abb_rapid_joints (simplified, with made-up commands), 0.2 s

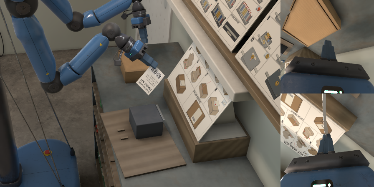R joints -5 6 129 -21 -85 -40, 572 -256 210, 74 -30 -60, -27 68 -68, 0. L joints -5 31 89 20 -108 -36, 621 99 128, 15 -34 -93, 77 63 -11, 0. Torso joints 689. Base. Camera 160 -1668 1124, 20 79 -59, 97 -22 3
T_ROB_R: MoveAbsJ [-4.5,6.1,128.6,-20.9,-84.9,-39.6], v10, fine, tool0;
T_ROB_R: g_MoveTo 0.0;
T_ROB_L: MoveAbsJ [-4.7,30.6,89.4,19.9,-108.3,-36.3], v10, fine, tool0;
T_ROB_L: g_MoveTo 0.0;
Set_torso [689.3];
Set_base [0.0,0.0,0.0];

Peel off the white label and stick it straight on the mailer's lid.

T_ROB_R: MoveAbsJ [-2.1,6.1,130.4,-8.7,-86.0,-50.8], v300, fine, tool0;
T_ROB_L: MoveAbsJ [-4.7,30.6,89.3,19.9,-108.3,-36.3], v10, fine, tool0;
Set_base [0.1,0.0,0.0];
